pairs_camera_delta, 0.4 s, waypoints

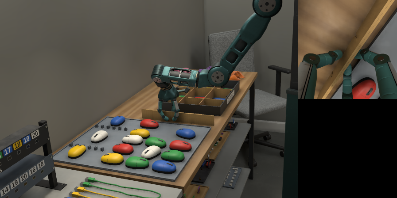R 106 86 1815, 13 95 27, -41 30 -86, 25, tips 0 -21 152, 18 10 152, -18 10 152. Base. Camera 701, -7 -94 -32

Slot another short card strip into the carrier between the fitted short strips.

position x=-94 y=-24 z=+36 rotation rx=+6.0 ry=-3.5 rz=+9.6 grip=+1 thumb thumb_x=+0 thumb_y=+0 thumb_z=+0 index index_x=+0 index_y=+0 index_z=+0 middle middle_x=+1 middle_y=+0 middle_z=+0 | base forward=+0 left=+0 turn_left=+0.0
